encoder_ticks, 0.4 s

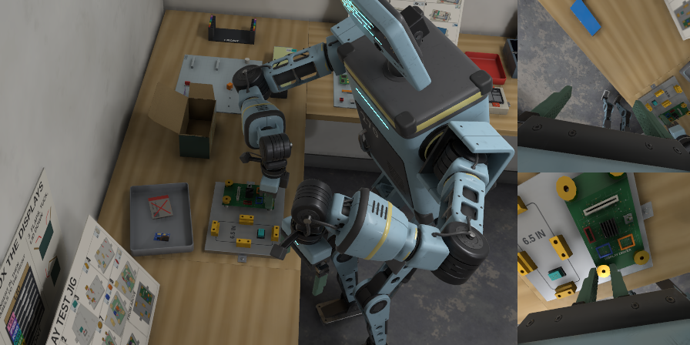R joints 85 22 -80 111 -113 98 119, 395 -50 51, 0 0 -100, -57 -82 0, 22. L joints 128 55 -88 89 100 -106 45, 512 361 306, 0 0 -100, 17 -98 0, 110. Torso joints 448. Base. Camera 958 1077 1430, -30 -64 -71, -93 38 5
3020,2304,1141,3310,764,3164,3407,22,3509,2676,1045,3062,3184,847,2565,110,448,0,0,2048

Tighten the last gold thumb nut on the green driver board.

3021,2304,1140,3310,764,3163,3401,38,3509,2676,1045,3062,3184,847,2565,110,448,0,0,2048
